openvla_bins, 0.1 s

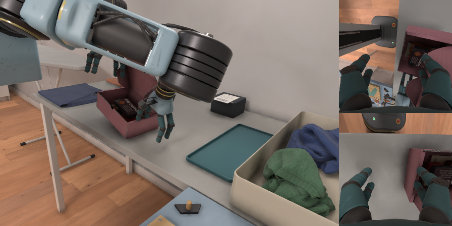R -58 42 800, -31 75 59, -66 -62 44, 93, tips 19 -57 131, 19 52 132, -19 50 132, -19 -57 131. L -223 -145 837, -16 98 13, 58 -1 81, 107, tips 19 62 131, 19 -61 131, -19 -61 131, -19 62 131. Base. Camera 404, 5 -93 -38

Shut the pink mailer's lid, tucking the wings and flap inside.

128 128 128 128 128 128 206 128 128 128 128 129 128 128 130 127 128 128 128 129 139 130 128 129 127 243 128 128 128 128 128 128 128 128 128 128 128 128 128 128 128
